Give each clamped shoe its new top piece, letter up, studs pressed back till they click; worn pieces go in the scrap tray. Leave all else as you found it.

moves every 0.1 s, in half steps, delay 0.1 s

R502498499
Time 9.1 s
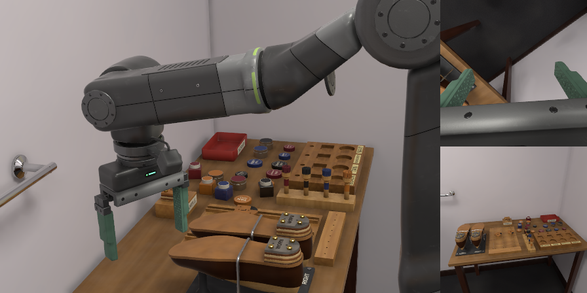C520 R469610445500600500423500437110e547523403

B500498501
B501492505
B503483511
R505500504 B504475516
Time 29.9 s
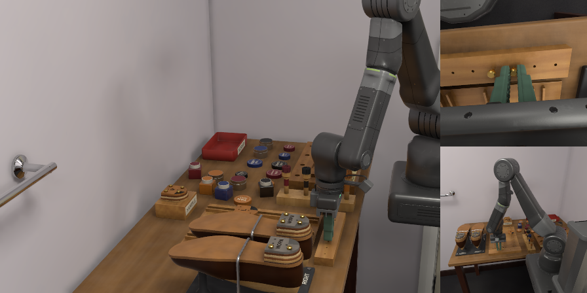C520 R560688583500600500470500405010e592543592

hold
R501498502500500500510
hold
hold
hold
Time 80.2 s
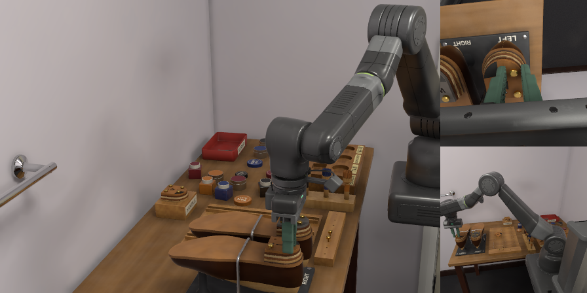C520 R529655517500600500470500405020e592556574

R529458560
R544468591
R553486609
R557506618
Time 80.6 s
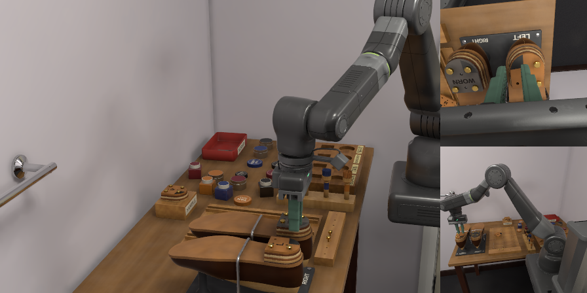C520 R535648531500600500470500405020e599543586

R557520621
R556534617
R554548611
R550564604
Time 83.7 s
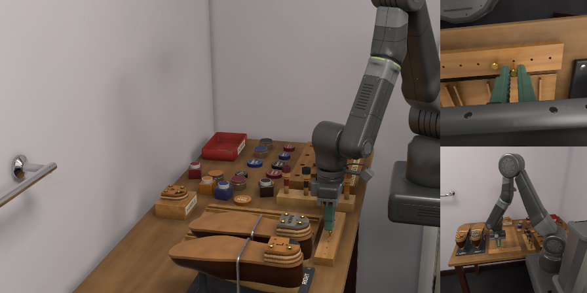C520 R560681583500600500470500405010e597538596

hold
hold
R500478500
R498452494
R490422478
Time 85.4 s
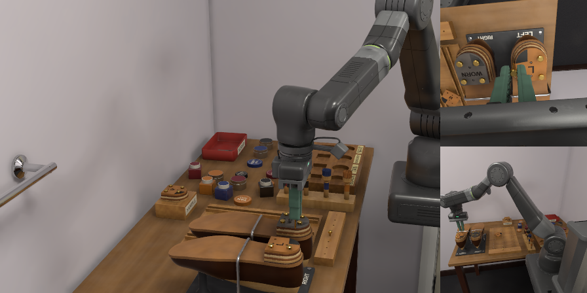C520 R532646525500600501471501404010e595549580

R499508498
hold
hold
R501504502
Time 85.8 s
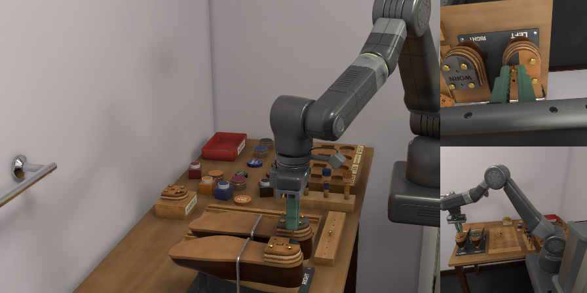C520 R531648524500600500471500404010e595550579

R500510500
R500520500
R501528502
R502532503
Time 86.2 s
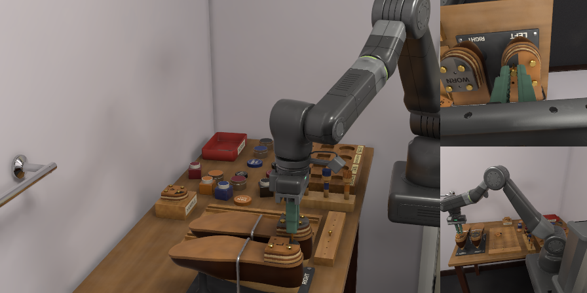C520 R531651524500600500471500404010e594551578

R501528502
R501516502
hold
hold
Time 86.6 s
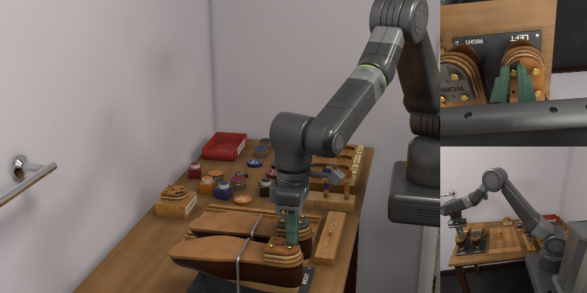C520 R531656524500600500471500404010e593552577

R501500502500500500510
hold
hold
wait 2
R501498502
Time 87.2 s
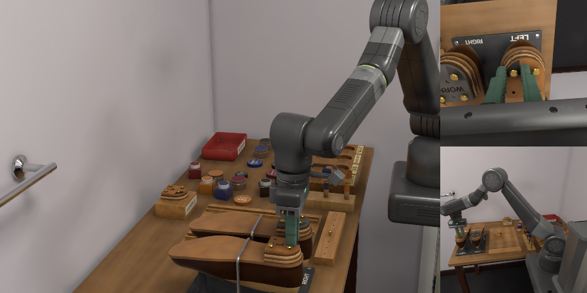C520 R531656524500600500471500404020e593553577

R502488503
R505472507
R513462525
R527460557
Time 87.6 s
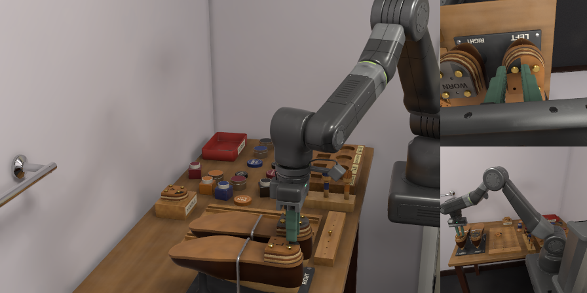C520 R532652526500600500471500404020e595550580

R541472588
R551494606
R555514615
R555528615
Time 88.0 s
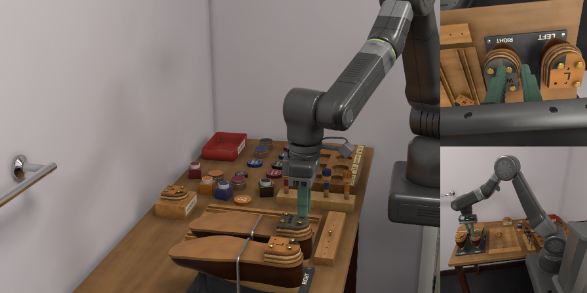C520 R542650547500600500471499404020e602538593

R554540613
R552552607
R549564602
R547574596
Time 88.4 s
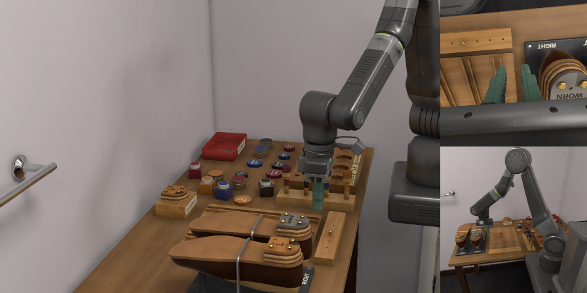C520 R552661570500600500471500404020e605533602

R544580591
R542582585
R533580569
R521572544
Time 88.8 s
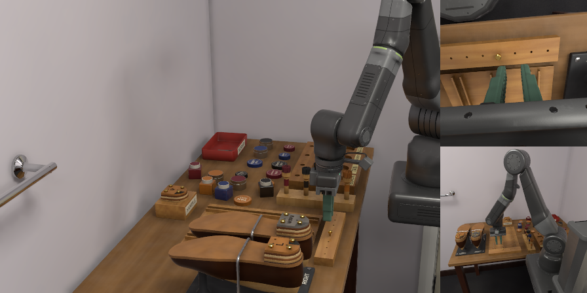C520 R561678588500600500471500404020e599536600

R511558524
R505538511
R502520503
hold
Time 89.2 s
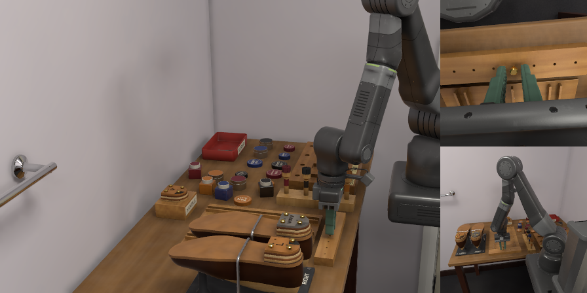C520 R562688591500600500471500404020e592542595

R500500500
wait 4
R500500500
hold
hold
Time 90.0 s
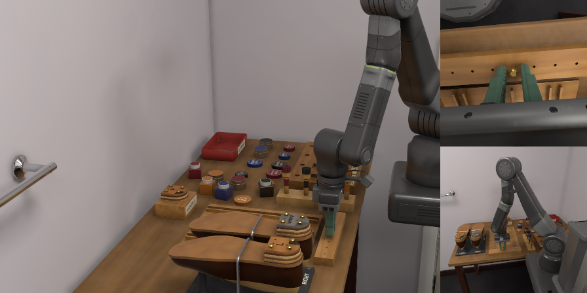C520 R562688590500600500471500404020e592542595

hold
R501498502500500500481
hold
hold
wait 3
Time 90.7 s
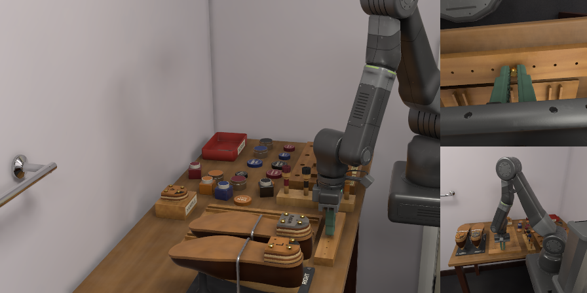C520 R562688590500600500471500404010e592542595

R501496502
R501490502
R501482502
R501480502
R501478502
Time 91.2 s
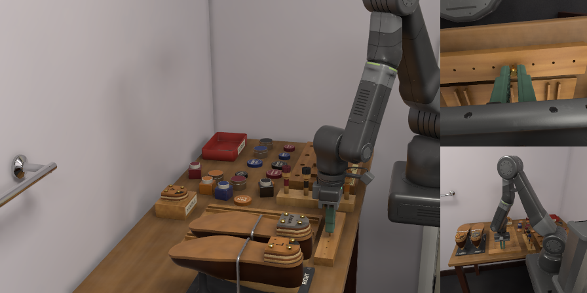C520 R562685590500600500471500404010e594540597

R501474502
R501476502
hold
hold
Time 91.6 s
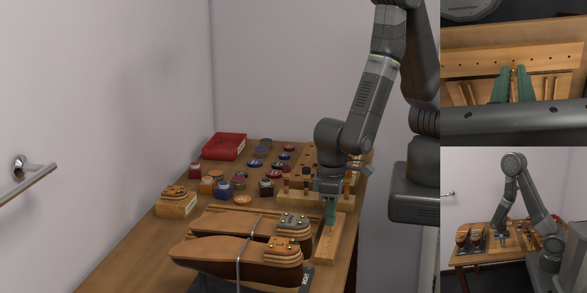C520 R562681590500600500471500404010e597537600

hold
hold
R501480502
R498460497
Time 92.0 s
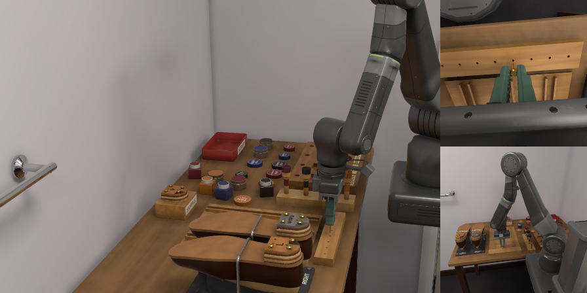C520 R562680590500600500471500404010e598536600

R488434479
R474416459
R460412435
R448418417
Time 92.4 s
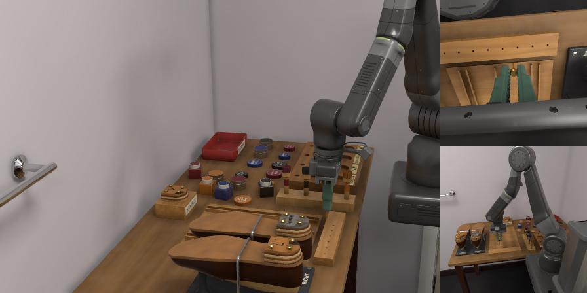C520 R557663582500600500471500404010e606531606

R440424405
R439430404
R435440402
R433450396
